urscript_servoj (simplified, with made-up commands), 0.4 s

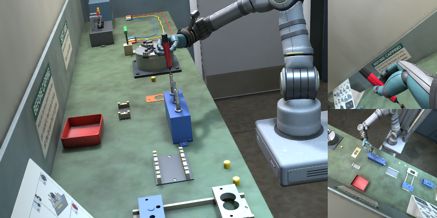R joints 105 24 65 108 69 74 -27, 438 -115 245, 16 98 -7, 99 -16 -4, 13, tips 13 25 105, 18 50 106, 3 50 105. Torso joints 466. Base. Camera 513 1243 685, -3 -90 -42, -99 8 -11
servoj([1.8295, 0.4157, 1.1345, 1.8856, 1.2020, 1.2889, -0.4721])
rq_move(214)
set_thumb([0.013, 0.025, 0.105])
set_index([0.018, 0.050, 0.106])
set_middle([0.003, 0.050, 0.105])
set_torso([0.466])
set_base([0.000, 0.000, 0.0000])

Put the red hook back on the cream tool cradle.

servoj([1.9914, 0.3398, 1.2325, 2.0265, 1.3982, 1.2579, -0.5746])
rq_move(255)
set_thumb([0.015, 0.042, 0.099])
set_index([0.017, 0.037, 0.101])
set_middle([0.004, 0.046, 0.103])
